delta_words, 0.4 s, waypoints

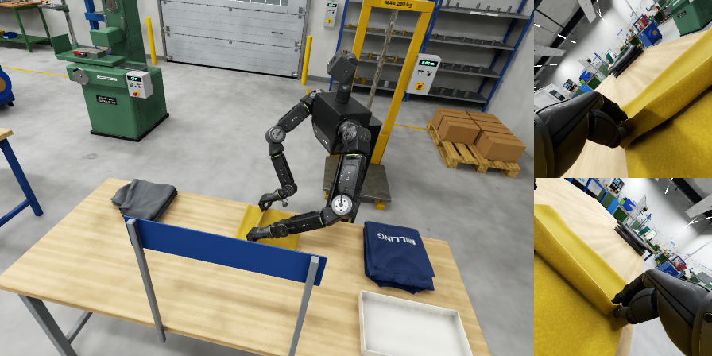R 58 1122 1257, -20 98 2, -97 -21 11, 0, tips 12 33 105, 23 41 105, 5 45 107, -11 38 103, -23 40 92. L 8 1122 1025, -29 95 6, 93 30 -20, 0, tips 15 -38 102, 18 -51 106, 3 -47 105, -10 -44 102, -24 -45 92. Base. Camera 1155, 4 58 81, 100 -7 0

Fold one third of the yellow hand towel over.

R down 2 tipaway 0t503525489i493489495m499491495r500500500l500500500 L right 1 down 3 near 1 tipaway 0t500487494i499513495m500504498r500499500l500499500 B500500500
